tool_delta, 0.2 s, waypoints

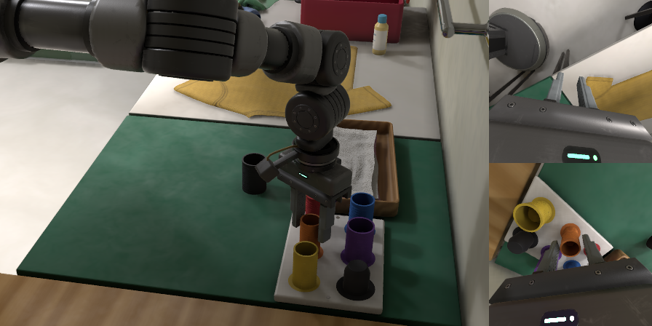R 101 650 854, 0 100 0, -68 0 73, 45. L -285 534 1482, 0 100 0, 79 0 61, 27. Camera 716, 0 53 85, 100 1 0

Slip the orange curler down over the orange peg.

R500500497500500500501 L500500500
